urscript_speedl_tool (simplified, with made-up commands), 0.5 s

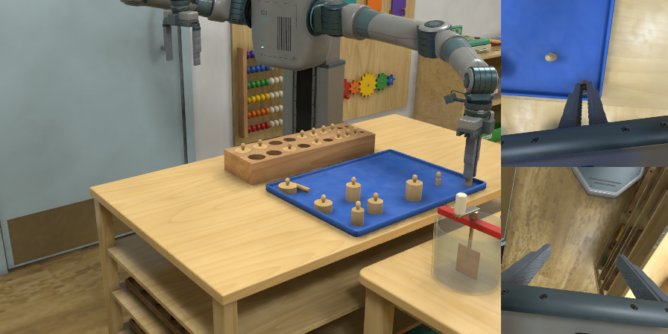R -241 414 2172, 0 100 0, 76 0 -66, 128. L 593 626 1591, 0 100 0, 67 0 75, 10. Base. Camera 1432, 0 35 94, 100 1 0

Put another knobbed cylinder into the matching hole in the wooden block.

right: speedl(in_tool([0.000, 0.000, 0.000, 0.00, 0.00, 0.00]), a=5)
right: rq_move(0)
left: speedl(in_tool([0.095, 0.012, -0.120, 0.00, 0.00, 0.00]), a=5)
left: rq_move(255)
set_base([0.000, 0.000, 0.000])
